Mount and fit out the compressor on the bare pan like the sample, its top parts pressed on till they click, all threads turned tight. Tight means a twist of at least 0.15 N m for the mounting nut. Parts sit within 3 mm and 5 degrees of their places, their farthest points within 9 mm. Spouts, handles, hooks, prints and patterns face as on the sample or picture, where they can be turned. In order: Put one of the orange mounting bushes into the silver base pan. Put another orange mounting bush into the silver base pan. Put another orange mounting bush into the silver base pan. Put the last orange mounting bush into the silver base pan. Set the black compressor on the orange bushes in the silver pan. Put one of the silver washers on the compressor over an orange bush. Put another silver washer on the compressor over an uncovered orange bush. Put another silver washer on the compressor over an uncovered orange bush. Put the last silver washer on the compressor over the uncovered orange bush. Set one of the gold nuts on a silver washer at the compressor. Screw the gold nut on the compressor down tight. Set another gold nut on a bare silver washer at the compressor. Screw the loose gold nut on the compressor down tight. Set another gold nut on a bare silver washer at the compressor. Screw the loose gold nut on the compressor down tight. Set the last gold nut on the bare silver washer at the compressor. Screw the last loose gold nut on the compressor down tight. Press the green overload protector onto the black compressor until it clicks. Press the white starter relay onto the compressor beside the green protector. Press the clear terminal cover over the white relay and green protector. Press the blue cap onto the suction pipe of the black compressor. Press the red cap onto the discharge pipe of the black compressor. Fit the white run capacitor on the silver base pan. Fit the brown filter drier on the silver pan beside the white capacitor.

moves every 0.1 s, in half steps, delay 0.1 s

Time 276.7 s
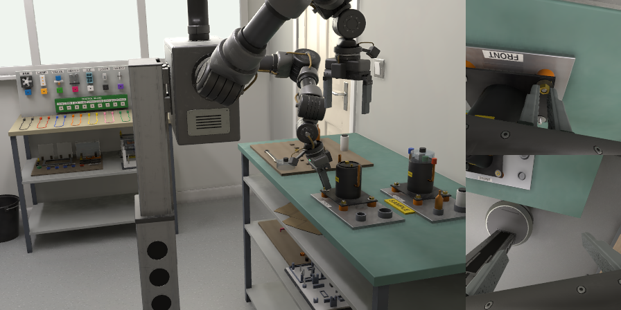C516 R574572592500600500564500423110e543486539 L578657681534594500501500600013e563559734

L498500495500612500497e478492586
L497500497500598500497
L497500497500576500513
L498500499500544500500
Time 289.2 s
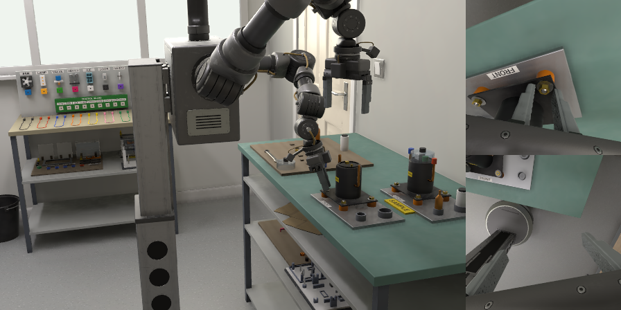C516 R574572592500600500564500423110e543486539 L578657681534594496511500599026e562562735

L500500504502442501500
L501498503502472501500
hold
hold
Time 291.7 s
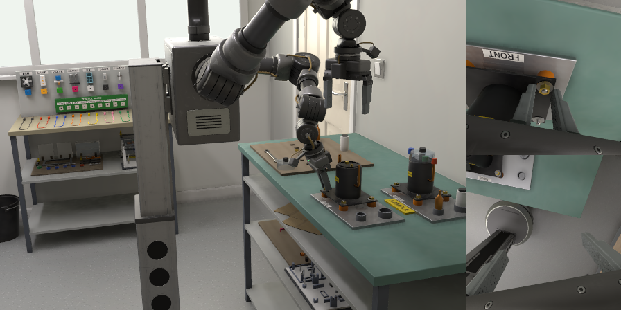C516 R574572592500600500564500423110e543486539 L578657681533594508478500597013e564562727

L501500498500566500500
L500500496500600500500
L498500495500612500497e479488589
L498500495500608500497
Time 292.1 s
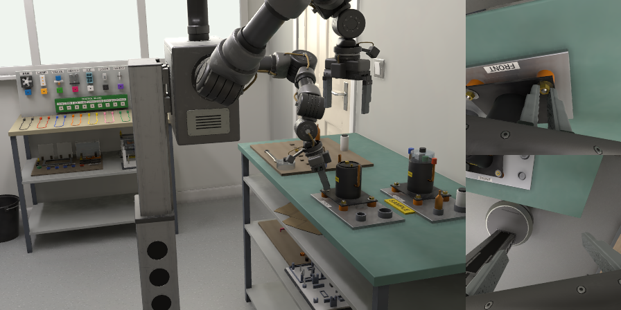C516 R573572592500600500564500423110e543486539 L578657680532594489534500594013e561561741

L497500497500594500506
L497500497500568500513
L498500499500538500500
L500500500500496500500
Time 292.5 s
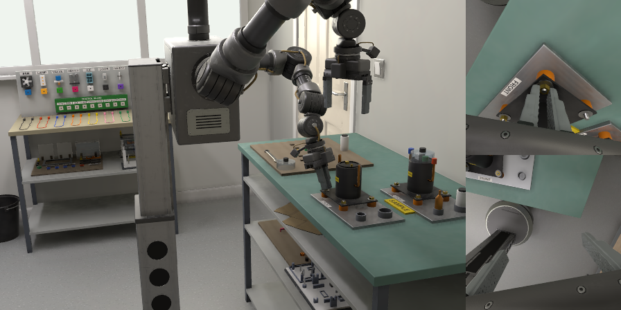C516 R574572592500600500564500423110e543486539 L578657679523594475575500567024e558559750

L501500503502444501500
L501500503502404501500
L503500503501388498500
L503498503501390498500
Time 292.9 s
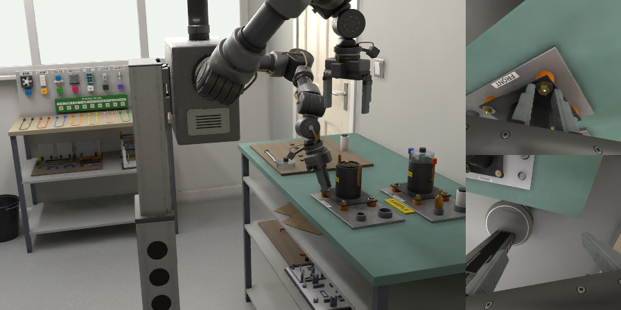C516 R574572592500600500564500423110e543486539 L578658680532594490530500595026e561561741

L502500505501404498500
L500500504501426498483e513496425
L500500504503456499500
L501498503502494501500
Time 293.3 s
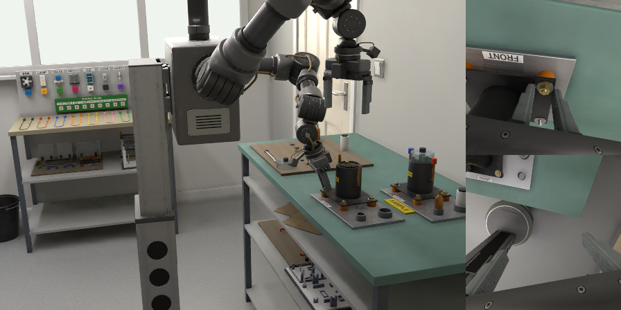C516 R574572592500600500564500423110e543486539 L578658681534594507479500598013e564562727

L501500498500546500500
L500500496500588500500
L498500495500610500500
L498500495499612502500e478488591
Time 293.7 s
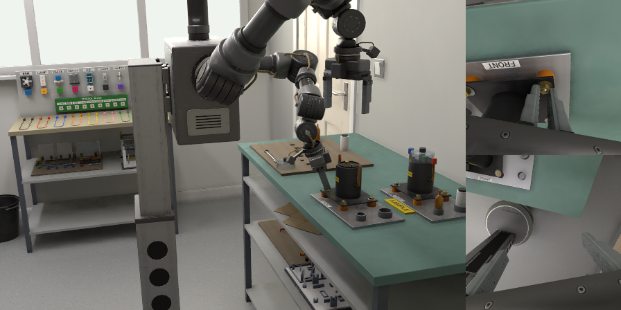C516 R573572592500600500564500423110e543486539 L578658680533594491527499596013e562561739

L497500497499600502500
L497498497500582500514
L498498499501550498500
L498498499500516500500
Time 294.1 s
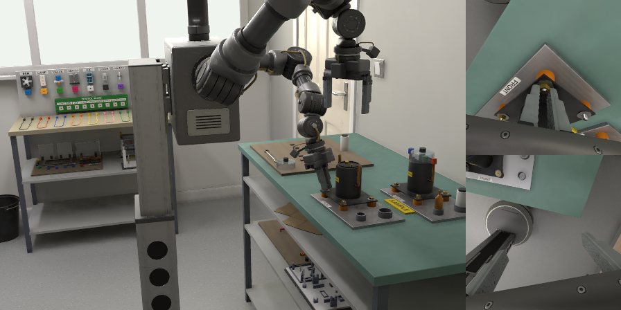C516 R574572592500600500564500423110e543486539 L578657679523594475574500567024e558559750

L499500502500462500500
L501502503500416500500
L503500503500392500500
L503500503502386501500
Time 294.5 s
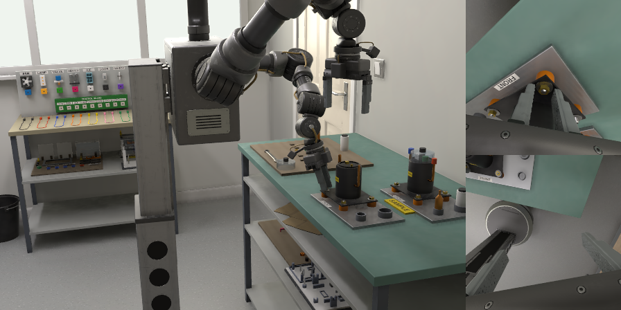C516 R573572592500600500564500423110e543486539 L578658680531594487538500593027e561561743

L502498505503398499500
L500500504503414499483e516502418
L500500504501442498500
L500500504501472498500
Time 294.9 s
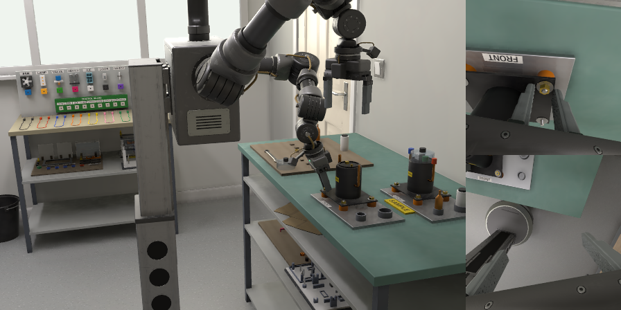C516 R574572592500600500564500423110e543486539 L578658681533594507480500598021e564562728

hold
hold
hold
L499500502502500501497
L499500502502500501497
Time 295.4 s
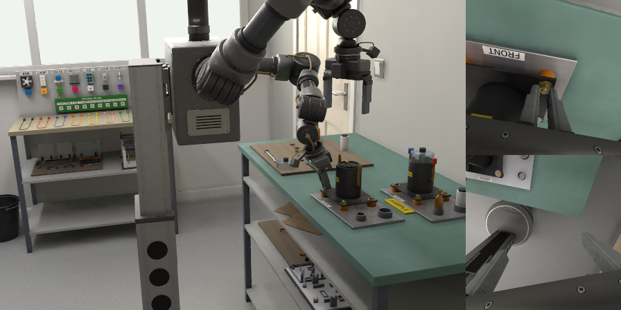C516 R574572592500600500564500423110e543486539 L578658681533594508477500597013e564562727

L500500500500500500497
L500500500500500500506
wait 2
L501500498500542500500e497490533
L500500496500586500500
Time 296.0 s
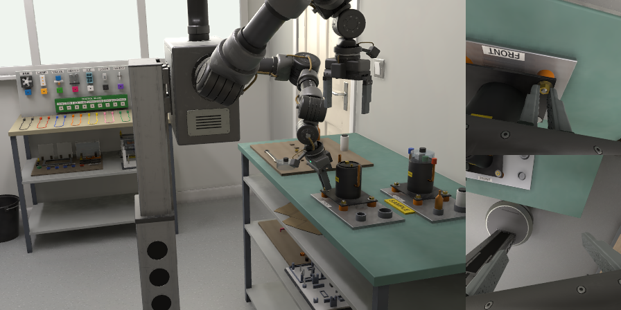C516 R574572592500600500564500423110e543486539 L578658681533594508478499598013e563562729

L498500495499612502500
L498500495499612502500
L497500497500602500500e479490574
L497500497500586500514
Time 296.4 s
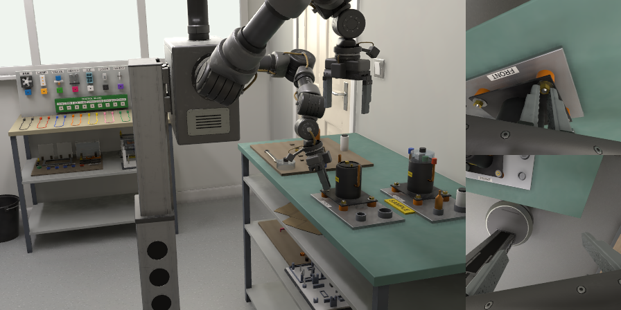C516 R574572592500600500564500423110e543486539 L578658680529594483550500587013e559560747

L496500498500554500500
L498500499500524500500
L502500501500474500500
L503500503502426501500
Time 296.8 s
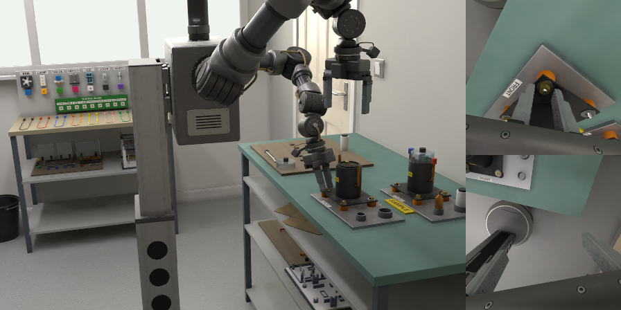C516 R574572592500600500564500423110e543486539 L578658680523594475574500567027e558560750

L500500504502394501500
L503498503501386498500
L503498503501394498500
L502500505501410498483
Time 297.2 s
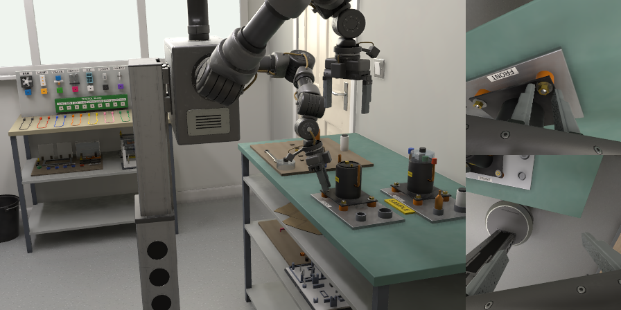C516 R574572592500600500564500423110e543486539 L578658680533594495513500599027e562563735

L500500504503438499500e512494436
L500500504503468499500
L502498501502516501500
L499500497500566500500
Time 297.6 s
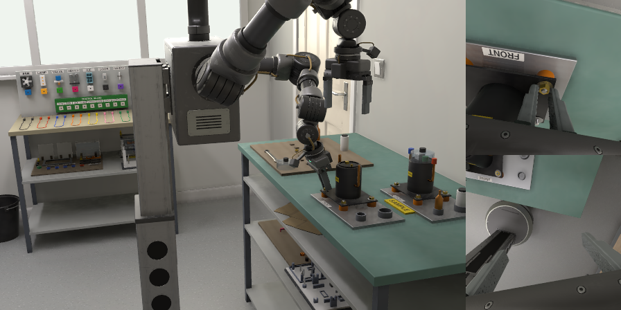C516 R574572592500600500564500423110e543486539 L578658681533594508478500598013e564562728

L498500495500600500500e487486586
L498500495500612500497
L495500496499608502497
L495500496500594500497
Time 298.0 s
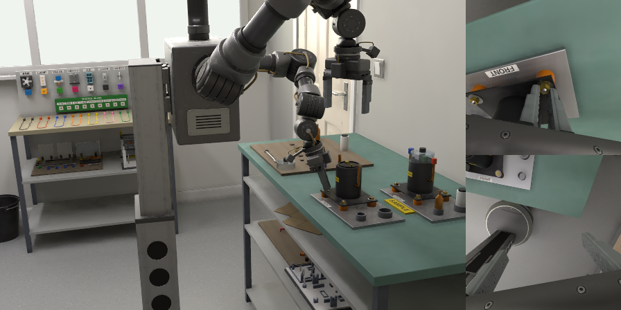C516 R574572592500600500564500423110e543486539 L578658680531594486543500590013e560560745

L496498498500570500513
L498500499500538500500
L499500502500494500500
L501500503502442501500
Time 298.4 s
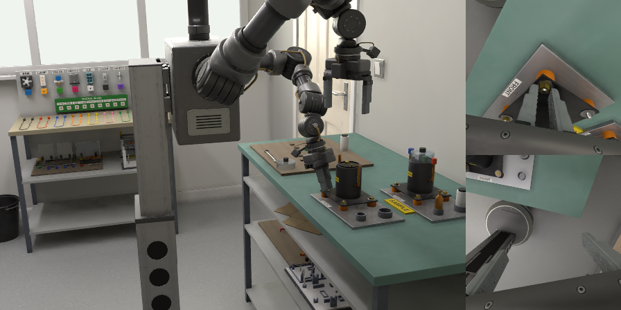C516 R574572592500600500564500423110e543486539 L578658680523594474575500566026e558560750

L501500503502406501500
L503500503500388500500
L503498503501388498500
L502498505503404499500
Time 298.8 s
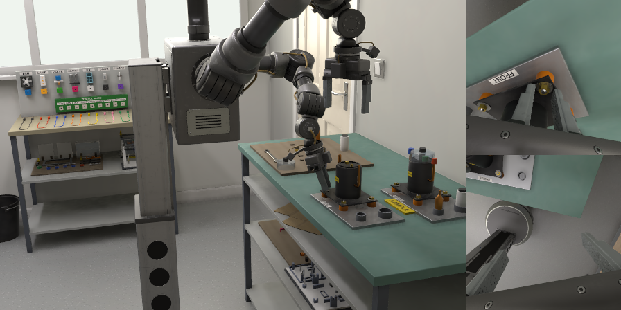C516 R574572592500600500564500423110e543486539 L578658680533594493521501598026e562562737

L500498504503426499483e513496423
L500500504501456498500
L499500502501494498500
L498502499500546500500
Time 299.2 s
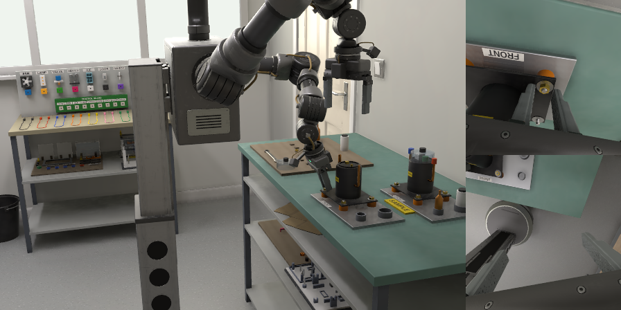C516 R574572592500600500564500423110e543486539 L578657681534594508478500598016e564562728

L500502496499590502500e486490572
L498502495499612502500
L496500494500612500500
L495500496500602500500
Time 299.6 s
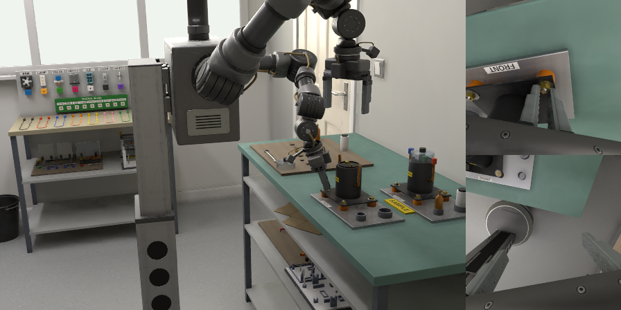C516 R573572592500600500564500423110e543486539 L578658680532594488535500594013e560560744

L496500498500582500514
L496500498500552500500
L498500499500518500500
L500500500500464500500e508498477
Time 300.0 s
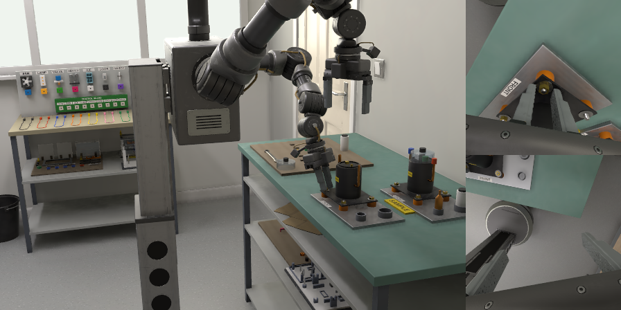C516 R574572592500600500564500423110e543486539 L578658679523594475575500567027e558560750

L503500503502418501500
L503500503500392500500e519518430
L503500503501386498500
L502498505501396498500
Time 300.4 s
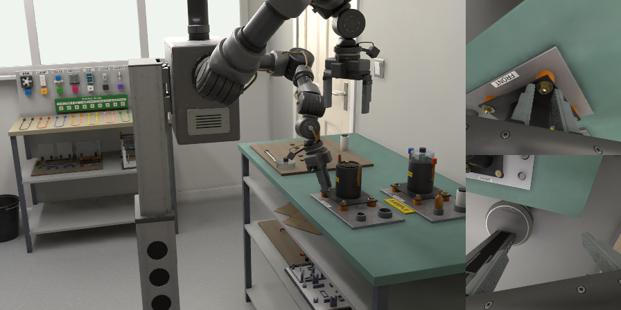C516 R574572592500600500564500423110e543486539 L578658680532594490529500596027e562562738

L500498504503414499483e517500420
L500500504502444501500
L501500503502472501500
L499500502500492500500
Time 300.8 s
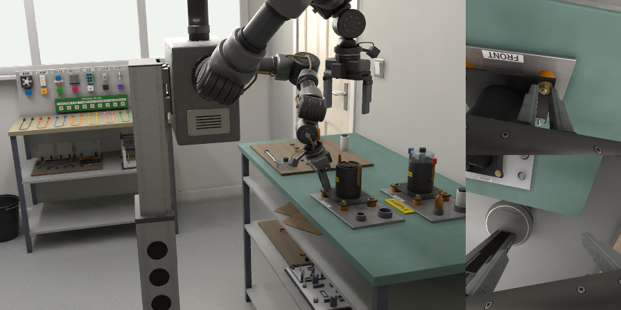C516 R574572592500600500564500423110e543486539 L578658681533594508478500597013e564562727

hold
L500500500501500498497
L500500500500500500497
L500500500500500500506
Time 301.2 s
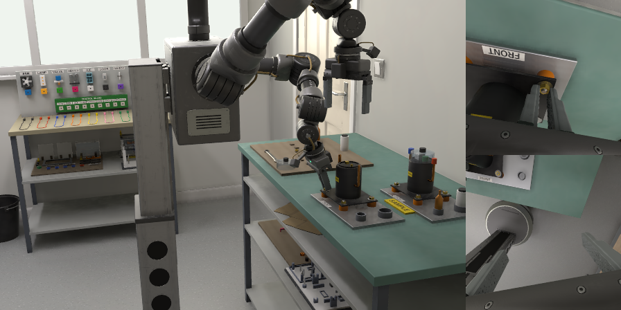C516 R574572592500600500564500423110e543486539 L578658681533594509476500597013e564563727

hold
hold
hold
L501500498500544500500e496490531
L500500496500588500500
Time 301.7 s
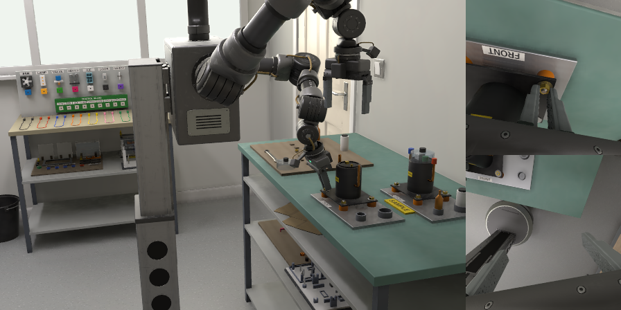C516 R574572592500600500564500423110e543486539 L578658681533594508478500598013e563562729

L498500495499612502500
L498500495499612502500
L497500497500600500500e481486570
L497500497500586500514
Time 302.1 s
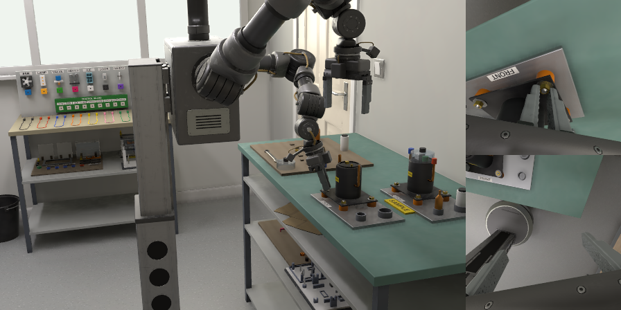C516 R574572592500600500564500423110e543486539 L578658680529594483549500587013e560560746

L496500498500558500500
L498500499
L502500501500474500500
L503500503502424501500
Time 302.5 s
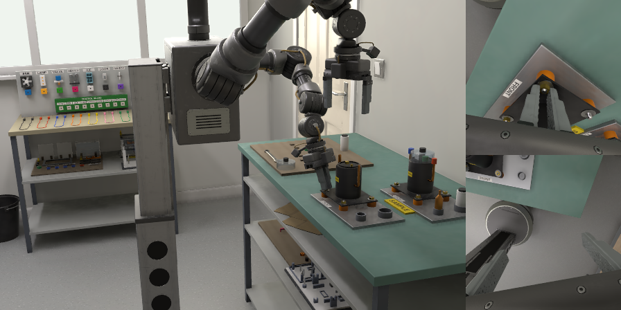C516 R574572592500600500564500423110e543486539 L578658679522594475574500567013e559559749

L502500505503394499500
L502500505501386498500
L503500503501392498500
L502500505501408498473
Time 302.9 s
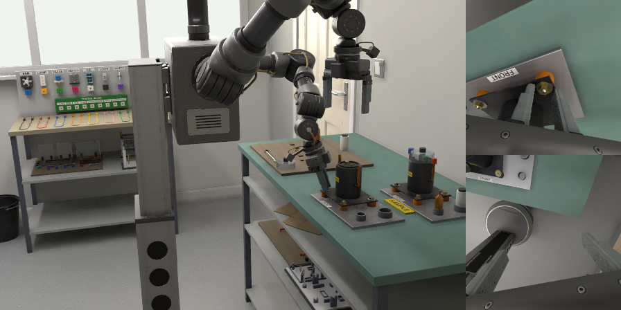C516 R574572592500600500564500423110e543486539 L578658680534594495514500599027e562562735

L500500504501436498500e510500437
L498498504500468500500
L499498502502488501500
hold
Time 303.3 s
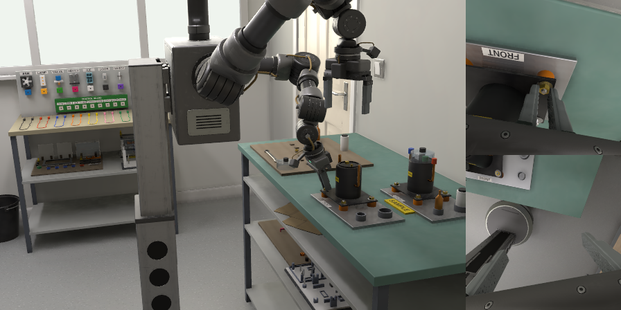C516 R574572592500600500564500423110e543486539 L578658681533594508477500597013e564562727

hold
hold
hold
L500498500500522500500
L501498498500544500500
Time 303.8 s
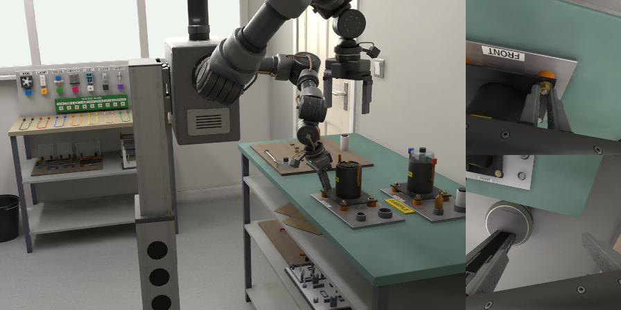C516 R574572592500600500564500423110e543486539 L578658681533594508477500597012e564562728

L499498497500554500500
L499498497500552500500
L499498497500550500500
L499498497500550500500e491492542
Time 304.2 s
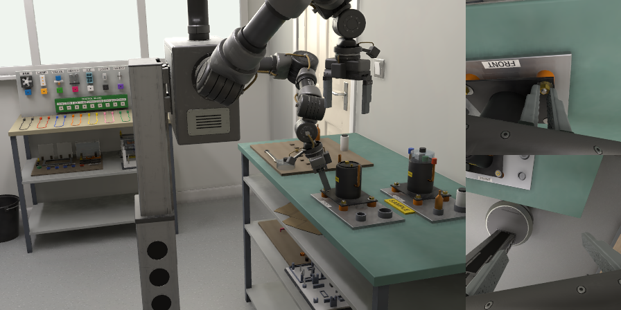C516 R574572592500600500564500423110e543486539 L578658680534594496513500599012e562562737

L499498497500550500500
L499498497500550500500
L499498497500552500500
L498498499500552500500
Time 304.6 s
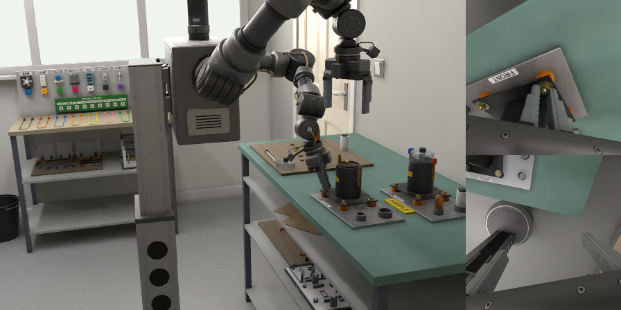C516 R574572592500600500564500423110e543486539 L578658680530594485546500589012e560561745

L498498499500552500500
L498498499500548500514e494486519
L498498499500532500500
L498498499500510500500
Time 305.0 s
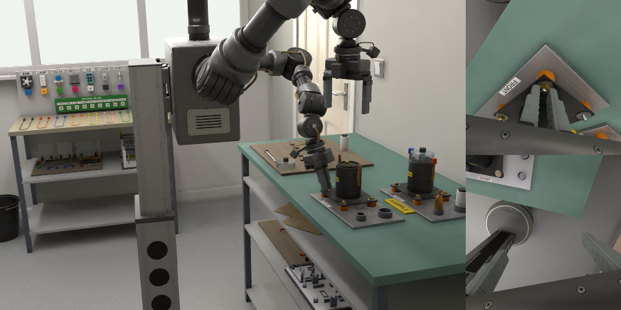C516 R574572592500600500564500423110e543486539 L578658679523594475573500568013e559559749

L501500503500462500500
L503502503500418500500
L500500504500392500500e517526435
L500500504501386498500
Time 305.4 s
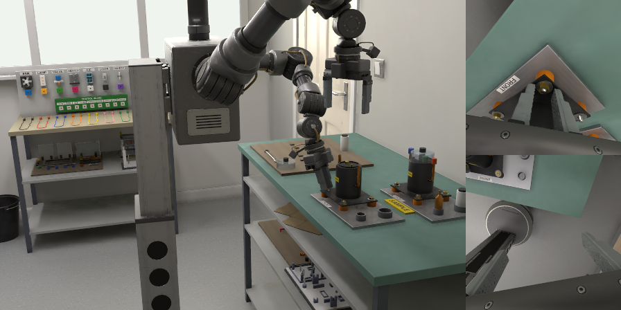C516 R574572592500600500564500423110e543486539 L578658680530594484547500588026e560561743

L502498505503396499500
L503500503503414499474e517500416
L500498504503444499500
L499500502501474498500e505492467
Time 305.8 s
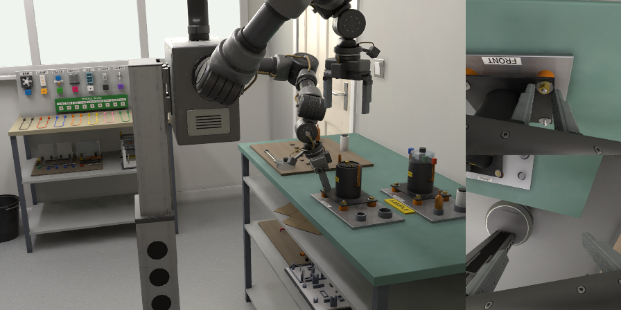C516 R574572592500600500564500423110e543486539 L578658681533594506483500599022e563563728

L499500502500508500500
L501500498500536500500
L501500498500550500500
L501500498500552500500
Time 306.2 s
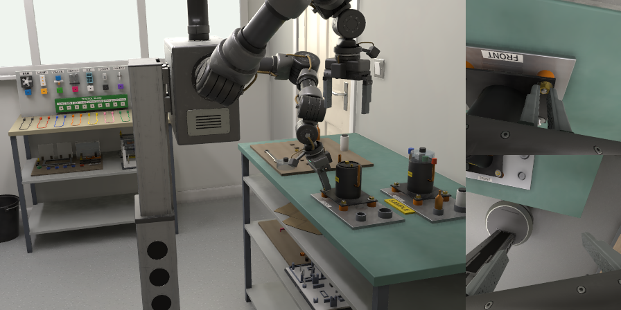C516 R574572592500600500564500423110e543486539 L578658681534594503492500600012e563562732

L501500498500542500500
L500500500500482500500
hold
hold
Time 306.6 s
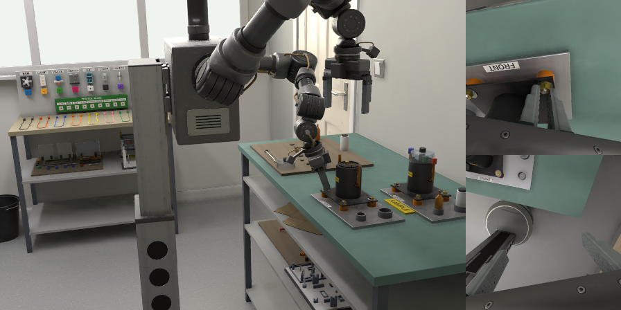C516 R573572592500600500564500423110e543486539 L578658681534594500501500600012e563562732

hold
L500500500
L500500500500504500500
L500500500500516500500
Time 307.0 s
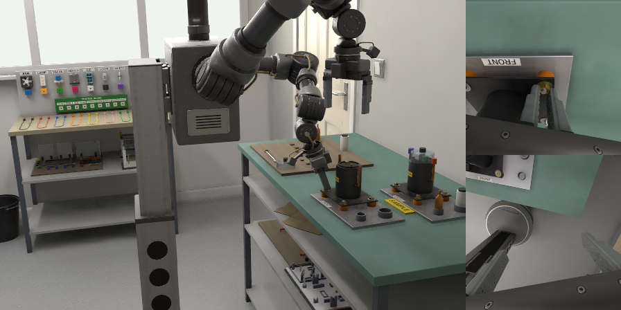C516 R574572592500600500564500423110e543486539 L578658681534594501498500600012e563562732

L501500498498518499500
L500500500498512499500
L500500500500506500500
hold
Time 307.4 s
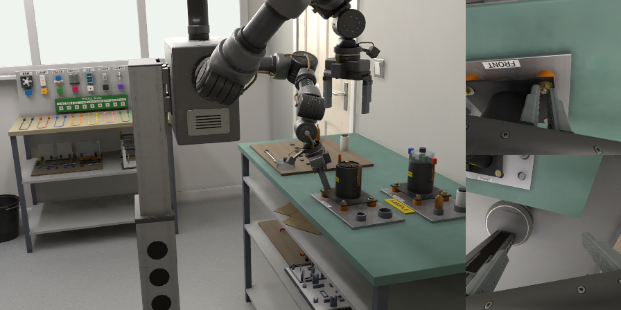C516 R574572592500600500564500423110e543486539 L578658680534594498506500600012e562562735

hold
L500500500500502500514
hold
hold
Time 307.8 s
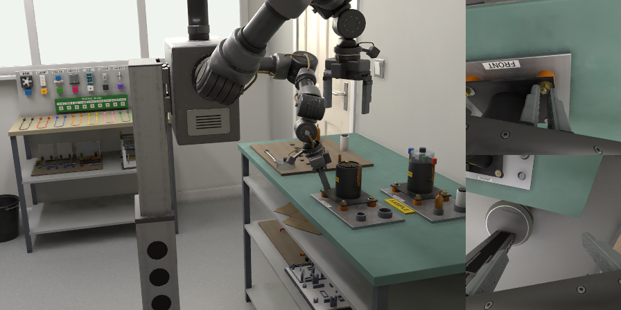C516 R574572592500600500564500423110e543486539 L578658680534594498507500600025e562562735

hold
L500494500
L500472500
L500446500
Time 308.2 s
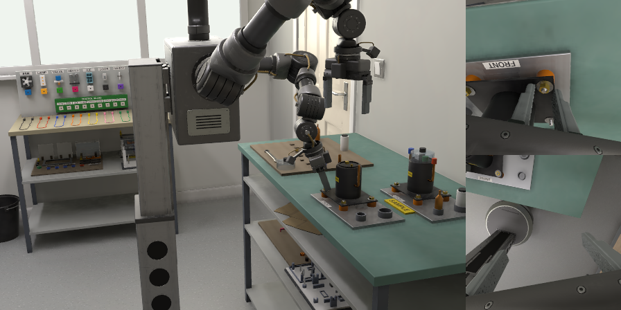C516 R574572592500600500564500423110e543486539 L578656681534594497507500600026e563561735

L500416500e506426501
L499398502e503408499
L499392513501494503500e496388498
L497404527500486504500e489392506
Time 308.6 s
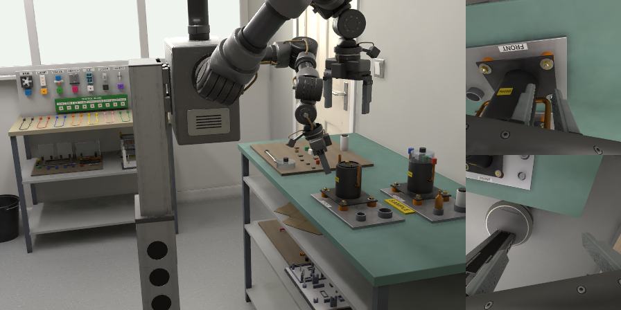C516 R574572592500600500564500423110e543486539 L578637681534594498506500600026e563544735

L497440549501474507500e486424529
L495482567500466511500e485470539
L495508578499462513500
L498514582497460512500
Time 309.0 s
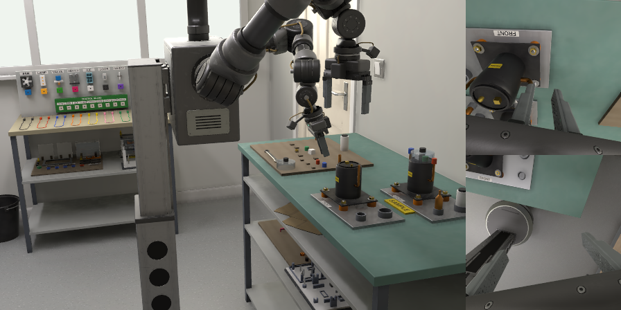C516 R573572592500600500564500423110e543486539 L577630693528596504485500599026e560534743

L496516581497460512500
L493514577497460512500
L493514577497460512500
L493514577496460509500
